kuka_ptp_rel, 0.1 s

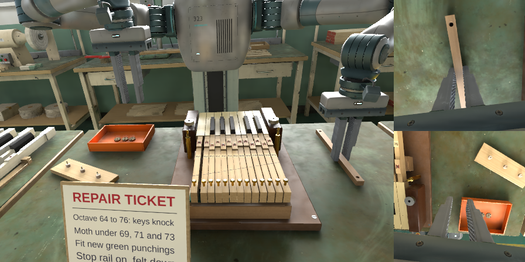R joints 102 42 -89 106 -79 96 -110, 581 -211 170, 0 0 -100, -10 -99 0, 28. L joints 95 50 -106 100 -89 78 -131, 612 316 0, 0 0 -100, -1 -100 0, 15. Torso joints 640. Camera 1178 0 372, -89 -8 -45, -6 100 -7

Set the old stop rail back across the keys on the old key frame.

L: PTP_REL {A1 1.51, A2 0.19, A3 0.82, A4 0.23, A5 1.26, A6 1.79, A7 -0.11}
L: GRIP(0.0)
